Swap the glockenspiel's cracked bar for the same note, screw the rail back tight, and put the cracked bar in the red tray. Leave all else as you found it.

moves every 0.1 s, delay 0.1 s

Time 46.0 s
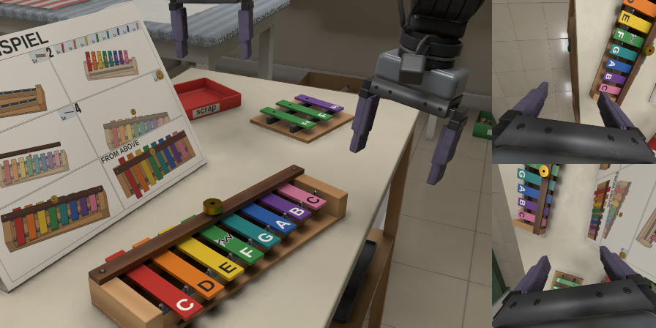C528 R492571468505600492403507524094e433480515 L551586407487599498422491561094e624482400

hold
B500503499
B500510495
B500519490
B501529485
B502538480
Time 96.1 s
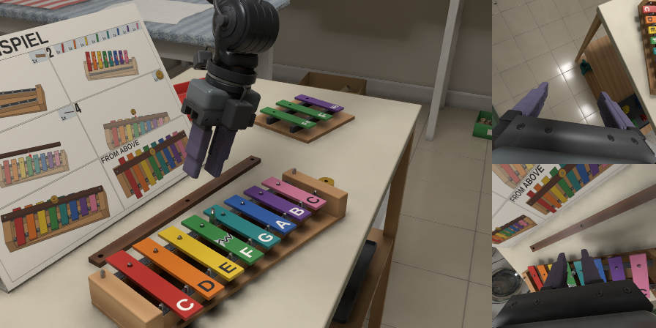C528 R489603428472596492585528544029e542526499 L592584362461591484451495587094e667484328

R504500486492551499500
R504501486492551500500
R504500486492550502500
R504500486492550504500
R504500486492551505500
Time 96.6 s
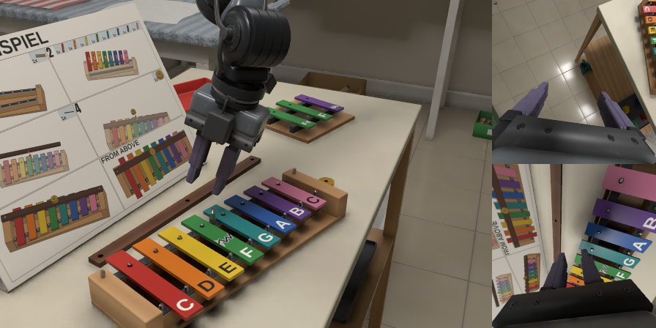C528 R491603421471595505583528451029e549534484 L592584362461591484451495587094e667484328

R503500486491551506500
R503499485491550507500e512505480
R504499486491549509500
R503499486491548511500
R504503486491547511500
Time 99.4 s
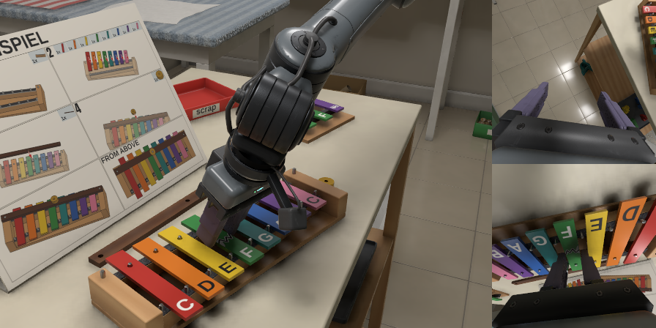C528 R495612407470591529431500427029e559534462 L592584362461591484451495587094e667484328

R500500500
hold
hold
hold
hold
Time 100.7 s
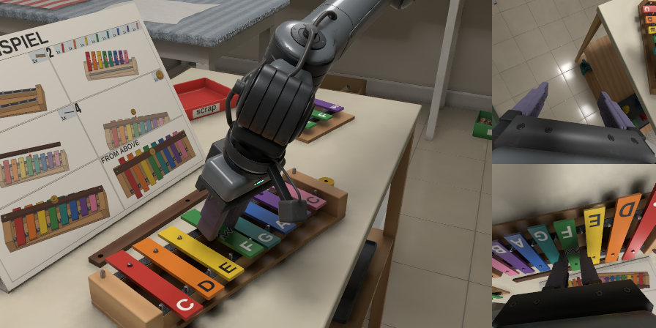C528 R495609407470591529431500427025e559535464 L592584362461591484451495587094e667484328

R500488499
R500490500
R502494503500499500500
R504497508500498500500
R507499516500497500500
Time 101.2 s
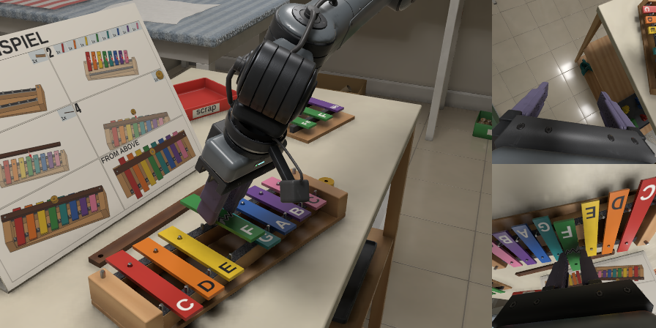C528 R496604407469591528432500427025e559538468 L592584362461591484451495587094e667484328

R510500522500496500500
R514501530500495499500
R515500538500494499500
R515500545500493500500
R513501549500493500500
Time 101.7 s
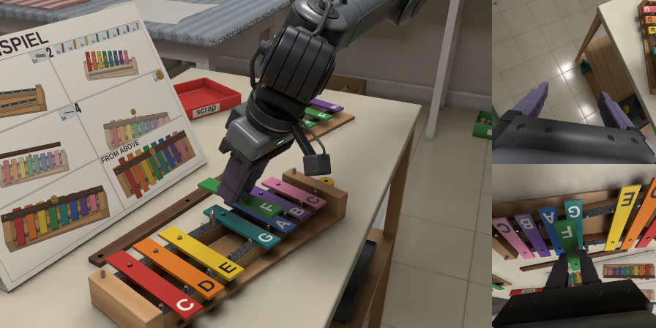C528 R503603423467591525439500420025e567548489 L592584362461591484451495587094e667484328

R510501553501492500500
R506500555501492500500e523508545 L500500500499500500500
R501500558500492500500
R496501560500493500500
R492501564501493500500
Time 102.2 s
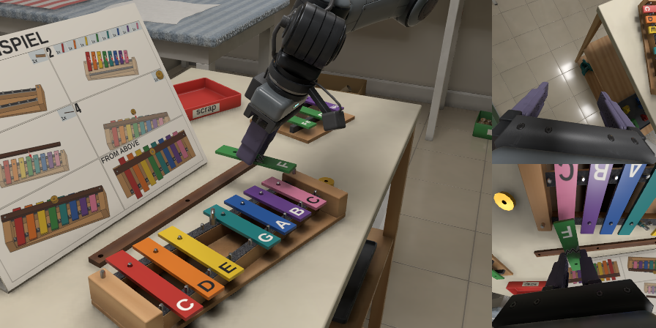C528 R506603453464591519452500412025e581552515 L592584362461591483451495587094e667484328

R488501565501492500500
R486504563500492500500
R485509559500494501500e508487536
R486515549501495501500e497482537
R488519539501496500500e494481531
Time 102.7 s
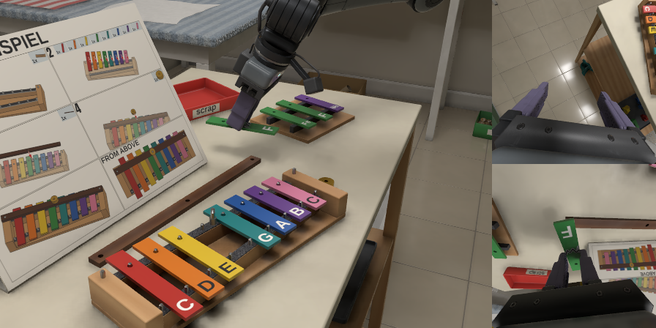C528 R500606487461591515464500407025e588547536 L592584362461591483451495587094e667484328

R493522526500497500500e493484523
R496525515
R499523507
R500518502
R500512500
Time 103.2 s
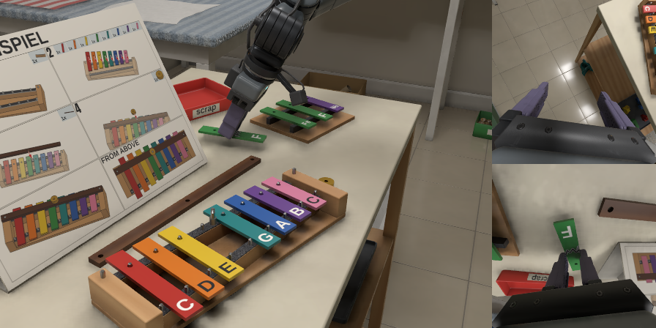C528 R497618498460591514468501405025e584541543 L592584362461591483451495587094e667484328

R500507500500499500513
hold
hold
hold
hold
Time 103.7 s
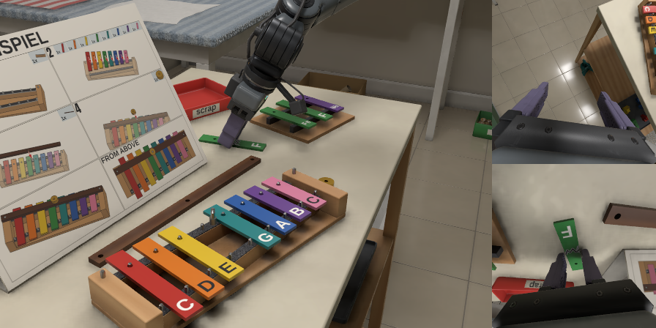C528 R497621498460591514469500405038e584541543 L592584362461591483451495587094e667484328

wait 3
R500498500
R500495500
R500490500
R500485500
R504482503500502500500
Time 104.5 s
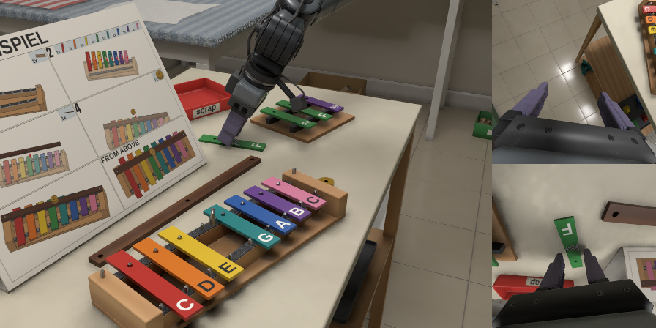C528 R497618498460591514469500405038e585542543 L592584362461591483451495587094e667484328

R510482507499503500500
R519485515500506499500
R527488522500509499500e529502507
R536494529500511500500
R543498535500513500500
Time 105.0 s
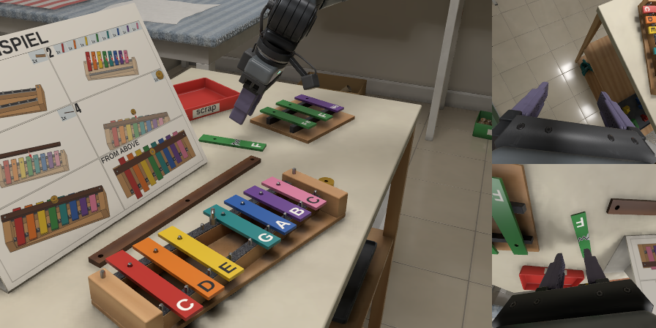C528 R507609505462591517459500409038e600542546 L592584362461591483451495587094e667484328

R547500538500515499500
R545501536500515500500
R538500530501513501500e531480520
R529500525501510500500e522482518
R520500517501506500500e515487511
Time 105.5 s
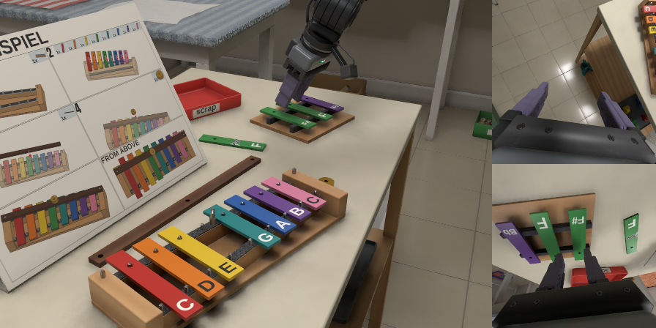C528 R530609523467591526437500422038e620535555 L592584362461591483451495587094e667484328

R512500509500504500500e509492506
R506500503e504497502
R501500501e501499501
hold
hold
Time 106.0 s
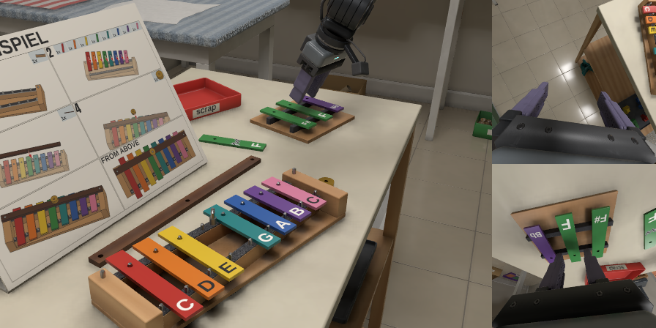C528 R535609527469591528433500426038e623532557 L592584362461591483451495587094e667484328

hold
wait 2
R500505501
R500510501
R500513501
R500513501
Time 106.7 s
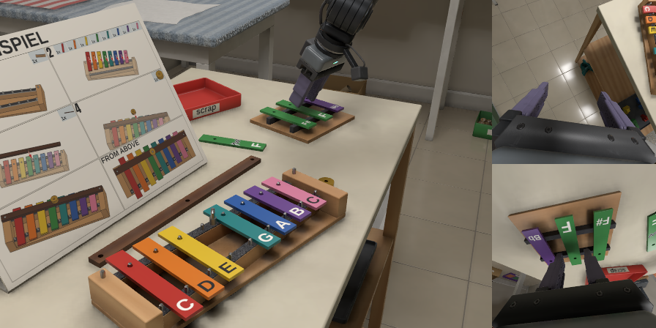C528 R535612527469591528433500426038e621531558 L592584362461591483451495587094e667484328

R500511500
R500508500
R500504500
hold
hold
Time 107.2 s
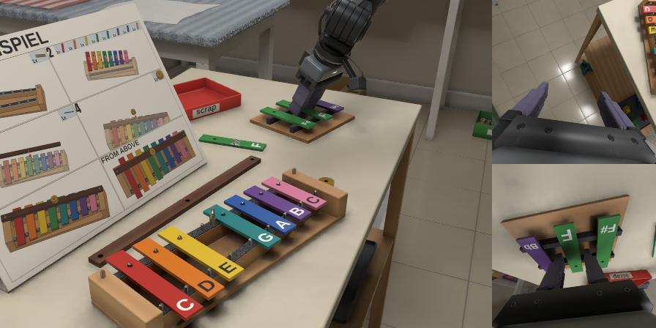C528 R535616527469591528433500426038e617530560 L592584362461591483451495587094e667484328

R500500500501500500462
hold
hold
hold
hold
hold
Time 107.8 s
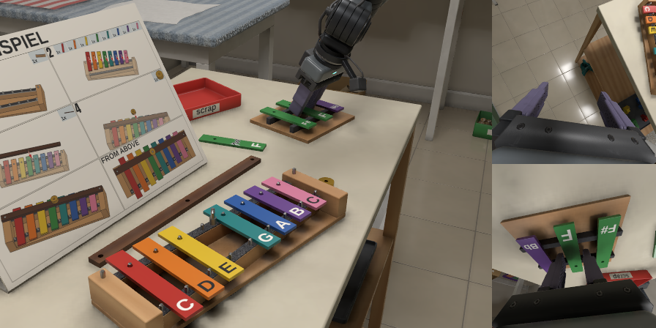C528 R535616527469590529433501426025e617530560 L592584362461591483451495587094e667484328

hold
hold
R500498500
R500496500
R500492500
R500488500
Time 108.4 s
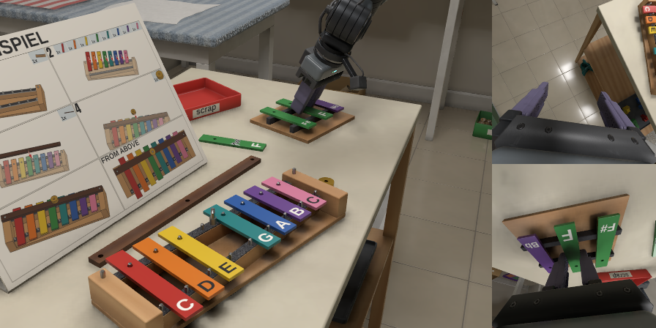C528 R535615527469591529433501426025e618530560 L592584362461591483451495587094e667484328

R500485499
R499483498
R497483493
R495485486
R493489476
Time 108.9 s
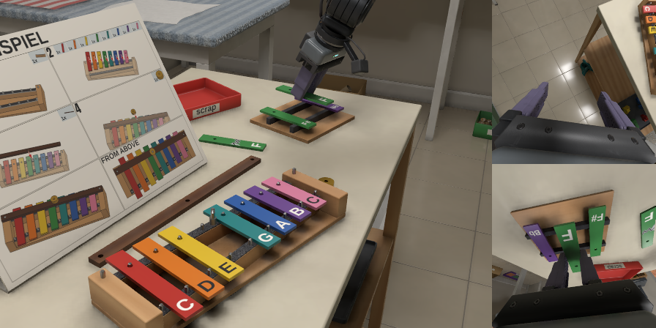C528 R534607525469591529433501426025e624534555 L592584362461591483451495587094e667484328

R490493466
R486497456
R483499449
R482499444
R482500441
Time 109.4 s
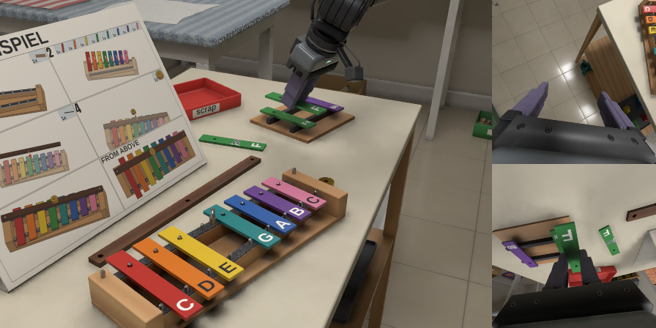C528 R527604503469590529433501426025e615545543 L592584362461591483451495587094e667484328

R482500441499501500500e460517464
R482500441e461514460
R482500440e462510460
R482500441e462507459
R482499441e464503457
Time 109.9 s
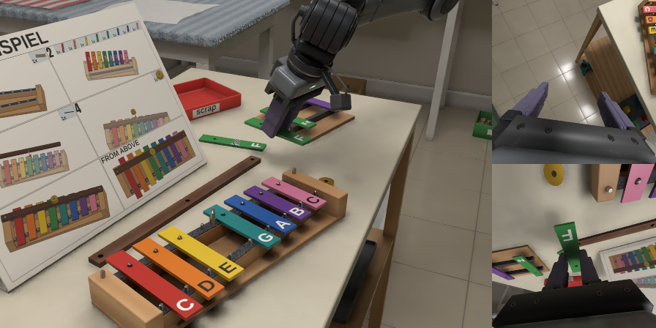C528 R516605467469591529432501426025e588554520 L592584362461591483451495587094e667484328

R482499441e465499454
R482500441
R482500441
R482500441500501500500
R482500441
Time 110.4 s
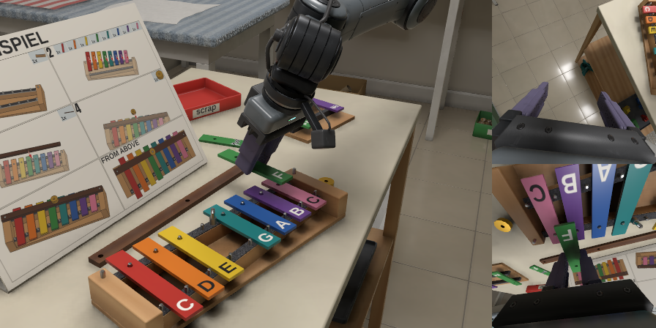C528 R506605438470591529432501427025e573551499 L592584362461591483451495587094e667484328

R483499444
R485499450
R487500459
R490500467
R494501477
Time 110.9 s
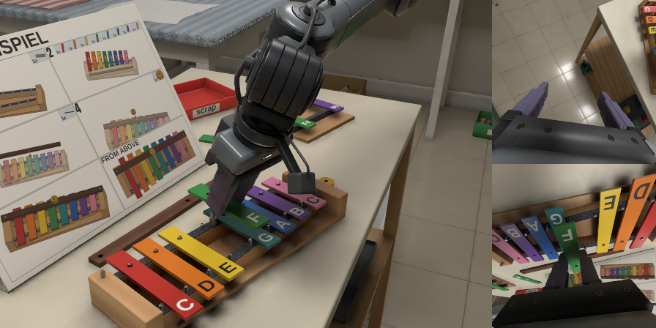C528 R497604410470591530431501427025e559537468 L592584362461591483451495587094e667484328

R497502487
R499504495
R499506499
R500507500
R500507500
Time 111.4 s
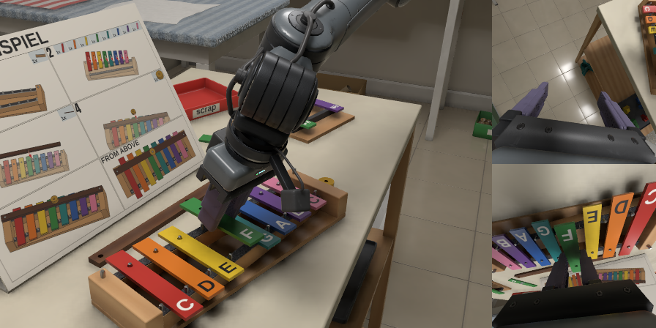C528 R496607406470591529432501427025e558534464 L592584362461591483451495587094e667484328

R500506500
R500505500
hold
hold
R500500499
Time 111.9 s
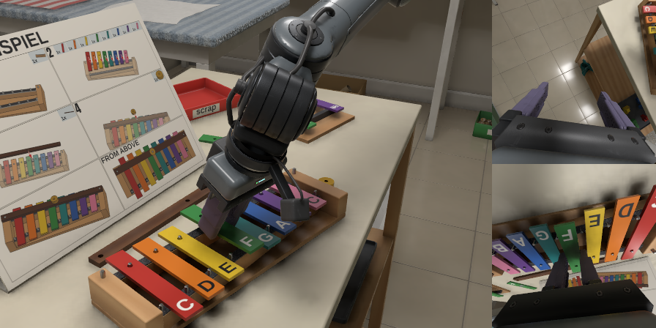C528 R496609406470591529432501427025e558534463 L592584362461591483451495587094e667484328

hold
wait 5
R500502500
R501504500
R501504500499501500500
R500505500
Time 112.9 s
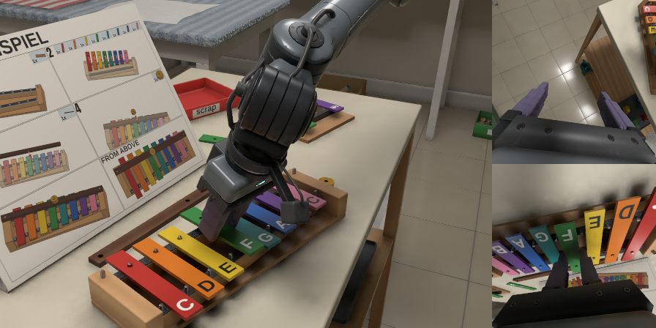C528 R496610406470591529432501427025e558534463 L592584362461591483451495587094e667484328

R499506501500500500500
R500505500
R500504500
R500503500
hold
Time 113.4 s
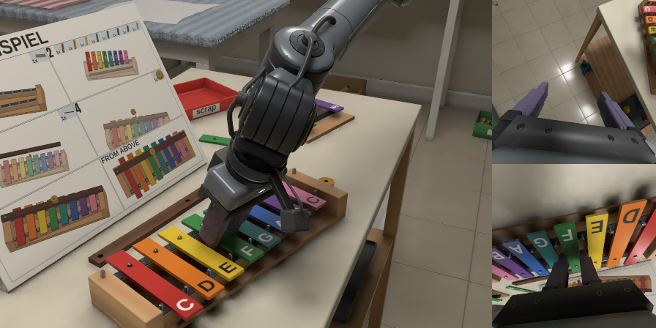C528 R496613406470591529431500427025e558533462 L592584362461591483451495587094e667484328

hold
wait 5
R500500500500500500510
R500500500500500500505
hold
hold
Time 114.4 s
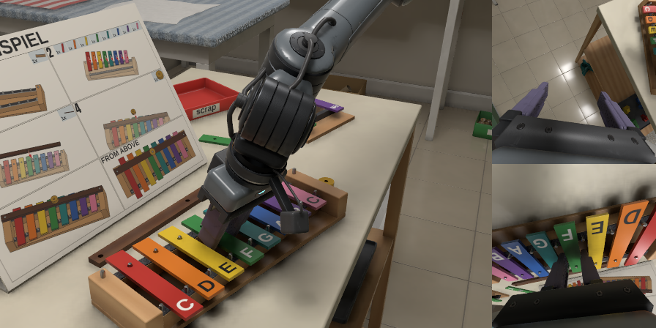C528 R496613406470591529431500427035e558533462 L592584362461591483451495587094e667484328

R500499500
R500497500
R500493500
R500488500
R500485500
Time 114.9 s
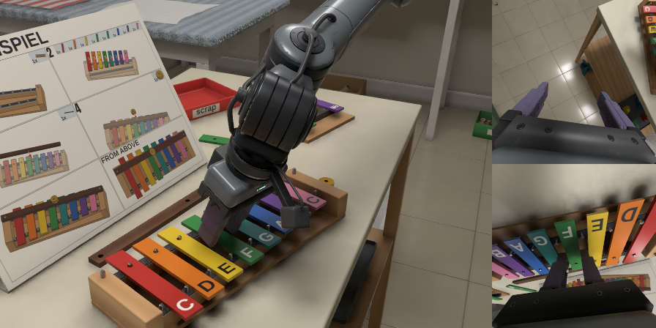C528 R496610406470591529431500427030e558534463 L592584362461591483451495587094e667484328

R500484500
R500486501501497499508
R500489502502493498500
R499492505503486496500
R498496507504478493500e495501509
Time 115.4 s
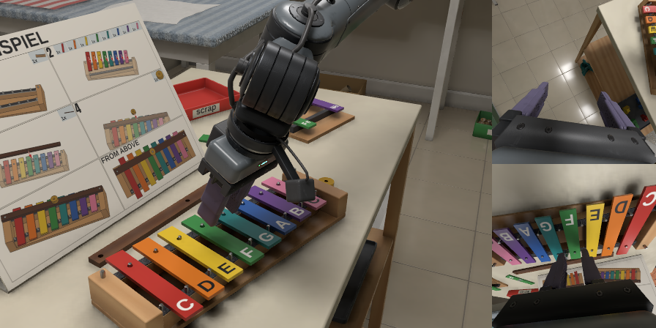C528 R496603407469591527440504420036e558536467 L592584362461591483451495587094e667484328

R497499510506469491500
R496500512508461489500
R496501513509455489500
R496501513508452490500
R496500515508452491500
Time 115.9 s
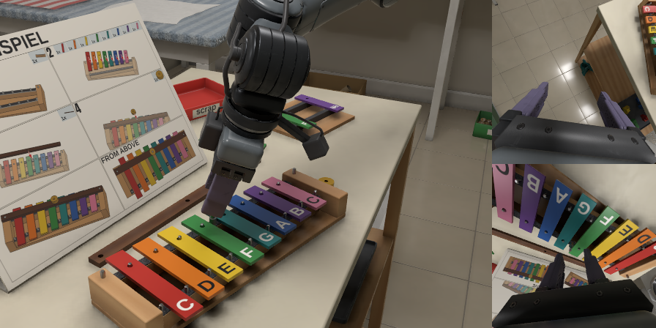C528 R494603413469594517514522403038e554536475 L592584362461591483451495587094e667484328

R496501515509451492500e484491517
R496501514509451493500
R495500514509451494500
R496500514509451496500
R496500514508450497500
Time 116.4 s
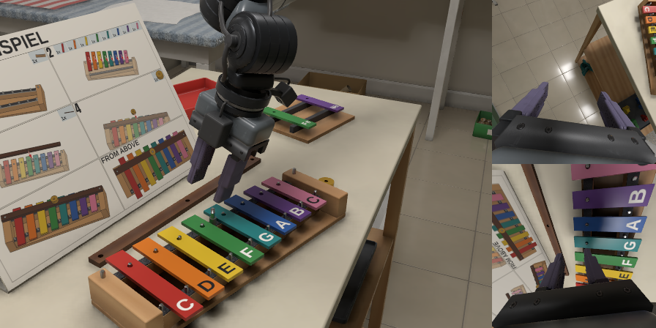C528 R492603421470595504587529459038e546531487 L592584362461591483451495587094e667484328

R496500514508450498500
R496500514508451500500
R496500514508451501500
R497500515508450502500
R496500515507450504500
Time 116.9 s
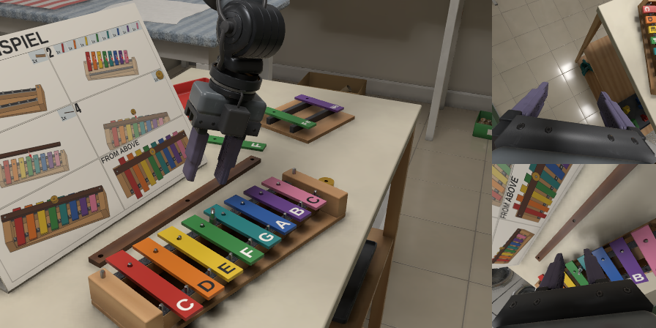C528 R490603429472596492581528551038e539523502 L592584362461591483451495587094e667484328

R496500514507450505500
R496500514507450507500
R496500513506451508500
R496502514507451509500
R496505514507451511500
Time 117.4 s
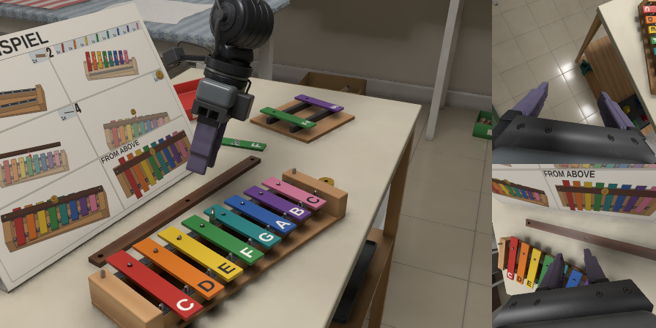C528 R488603436474594480512524596038e537516514 L592584362461591483451495587094e667484328

R496510514506452512500
R497515514505454512500
R497517512505460512500
R497517510504468511500
R498514507503476508500
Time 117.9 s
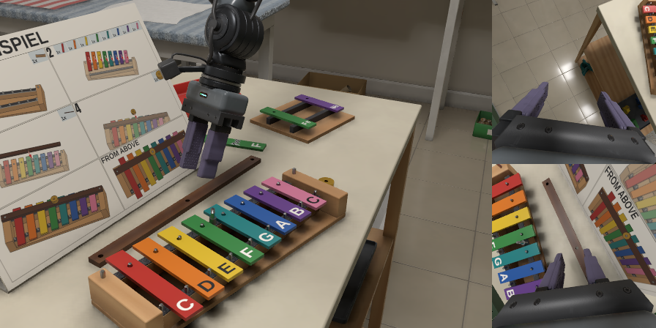C528 R486611443475591468429505570038e536510523 L592584362461591483451495587094e667484328

R499510505502485505500
R499505502501492503500
R500502501500497501500
hold
hold
